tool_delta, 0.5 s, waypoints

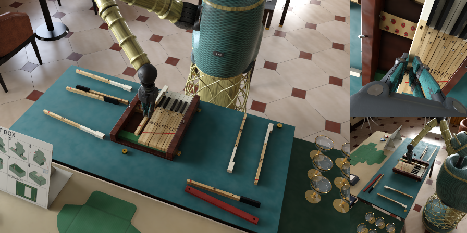R -107 1142 1098, -2 100 -5, 94 0 -35, 12. Base. Camera 2050, 2 73 68, 100 -2 0

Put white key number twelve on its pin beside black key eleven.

R500500520500500500488 B500500500
